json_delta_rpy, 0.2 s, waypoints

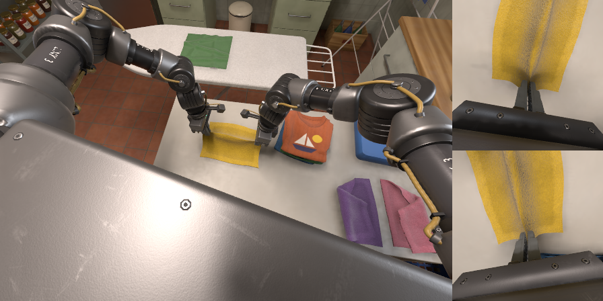R 503 40 843, -2 11 -99, 99 16 0, 4. L 473 246 842, 3 -17 -98, -99 -16 0, 4. Base. Camera 108 22 1530, 41 16 -90, 36 -93 0

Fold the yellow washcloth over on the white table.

{"right": {"position": {"x": 3.4, "y": 0.3, "z": 20.8}, "rotation": {"roll": -0.1, "pitch": 0.1, "yaw": 0.0}, "grip": 0.00}, "left": {"position": {"x": 4.3, "y": 0.7, "z": 20.8}, "rotation": {"roll": -0.1, "pitch": 0.1, "yaw": 0.0}, "grip": 0.00}, "base": {"forward": -0.1, "left": 0.0, "turn_left": 0.0}}
